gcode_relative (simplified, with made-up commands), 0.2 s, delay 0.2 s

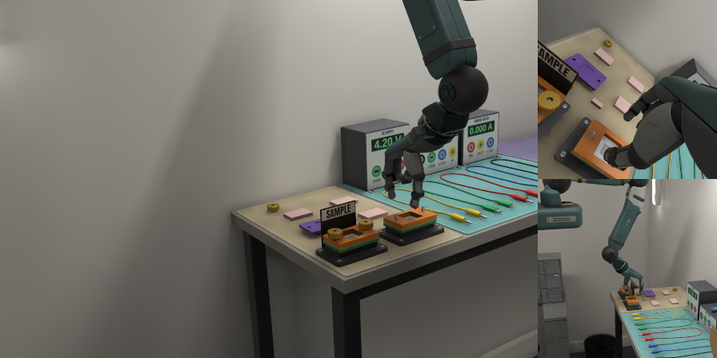R 393 1 72, 3 4 -100, 99 -10 2, 29, tips 15 16 125, 15 77 126, 6 44 74. Camera -325 759 430, 80 -52 -29, -56 -82 -8

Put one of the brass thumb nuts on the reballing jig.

G91 G1 X29.9 Y11.5 Z-0.9 A4.7 B-2.6 C-4.0 S20.2
M100 (thumb) -0.1 4.0 0.0
